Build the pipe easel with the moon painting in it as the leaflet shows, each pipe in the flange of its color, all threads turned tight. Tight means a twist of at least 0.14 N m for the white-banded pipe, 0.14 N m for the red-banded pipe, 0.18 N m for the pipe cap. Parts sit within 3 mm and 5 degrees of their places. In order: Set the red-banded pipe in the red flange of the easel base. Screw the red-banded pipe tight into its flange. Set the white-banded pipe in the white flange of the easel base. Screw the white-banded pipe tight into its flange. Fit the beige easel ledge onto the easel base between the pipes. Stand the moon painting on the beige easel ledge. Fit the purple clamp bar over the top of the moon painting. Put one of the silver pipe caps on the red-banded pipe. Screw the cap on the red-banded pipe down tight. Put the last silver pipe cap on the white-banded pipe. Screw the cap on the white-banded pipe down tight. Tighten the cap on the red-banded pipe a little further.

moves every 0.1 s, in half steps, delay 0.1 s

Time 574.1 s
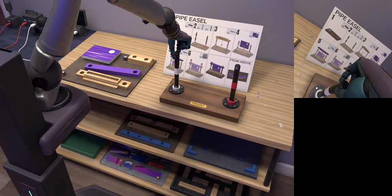C539 R526660515500600500559500581005t519532625i516560626m506545569r490542562l478540556e457556447

Rt495494500i501505500
Rt491497500i506503500
Rt487502500i511498500
R498500499t486507500i513494500
Rt490508500i509492500
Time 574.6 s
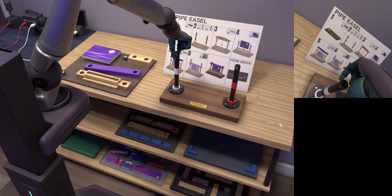C539 R526660515500600500559500581013t510527625i521565626m506545569r490542562l478540556e457556447

Rt500510500i502491499
Rt509513499i495487497
Rt512514498i492485495
Rt513509498i494490496
Rt513509498
